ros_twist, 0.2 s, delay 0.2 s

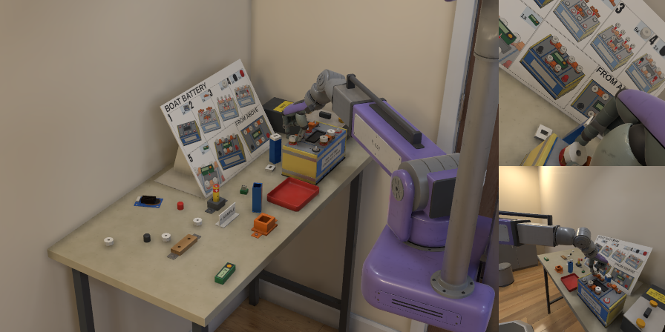R 570 -438 128, 0 0 -100, 98 -17 0, 2, tips 13 31 121, 16 64 122, 7 33 70, -8 28 64, -17 31 56. Base. Camera -220 1504 1245, 37 -78 -50, -90 -44 0

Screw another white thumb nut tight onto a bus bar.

twist: {linear: {x: -0.001, y: 0.003, z: -0.001}, angular: {x: -0.01, y: -0.02, z: -0.16}}
gripper: {position: 0.000}
thumb: {thumb_x: 0.002, thumb_y: 0.013, thumb_z: -0.010}
index: {index_x: 0.005, index_y: -0.016, index_z: -0.010}
middle: {middle_x: 0.000, middle_y: 0.000, middle_z: 0.000}
ring: {ring_x: 0.000, ring_y: 0.000, ring_z: 0.000}
little: {little_x: 0.000, little_y: 0.000, little_z: 0.000}
cmd_vel: {linear: {x: 0.000, y: 0.000}, angular: {z: 0.00}}
